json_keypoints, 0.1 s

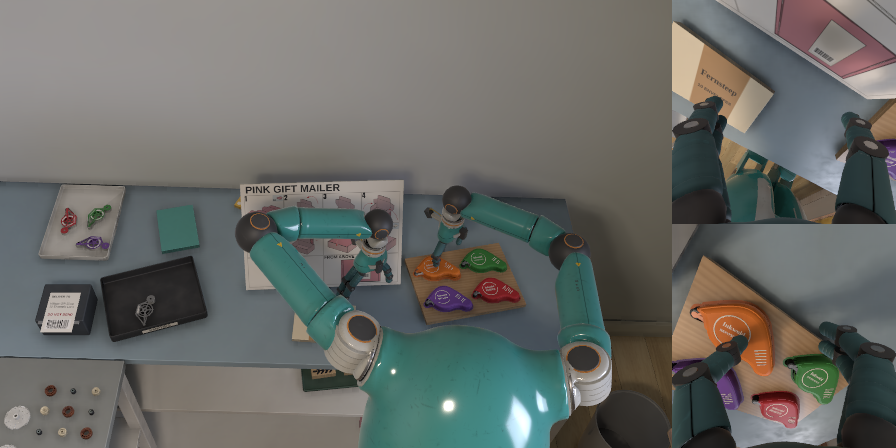R 546 20 48, 6 -4 -100, 87 -49 7, 79, tips 0 -50 145, 12 46 147, -12 48 147. L 369 227 80, -13 5 -99, 61 -79 -12, 126, tips 0 75 145, 12 -74 147, -12 -74 147. Base. Camera -659 213 1652, 61 6 -79, 14 -99 3
{"right": {"points": [538.3, 24.4, 168.0, 502.5, 44.3, 44.8, 589.0, -4.3, 51.9], "thumb": [0.0, -49.6, 144.7], "index": [11.5, 46.4, 146.9], "middle": [-11.5, 47.6, 146.8]}, "left": {"points": [384.3, 221.4, 198.9, 413.0, 169.9, 71.4, 324.5, 284.8, 88.7], "thumb": [0.0, 74.8, 145.4], "index": [11.5, -74.5, 146.9], "middle": [-11.5, -74.3, 146.9]}, "base": [0.0, 0.0, 0.000]}

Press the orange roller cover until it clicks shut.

{"right": {"points": [532.4, 27.9, 166.6, 503.5, 43.6, 41.7, 586.0, -3.7, 53.3], "thumb": [0.0, -46.3, 146.6], "index": [11.5, 45.9, 146.9], "middle": [-11.5, 47.3, 146.8]}, "left": {"points": [386.3, 222.0, 199.3, 415.0, 170.4, 71.8, 326.5, 285.3, 89.1], "index": [11.5, -74.3, 147.0], "middle": [-11.5, -73.3, 146.9]}, "base": [-0.1, 0.2, 0.000]}
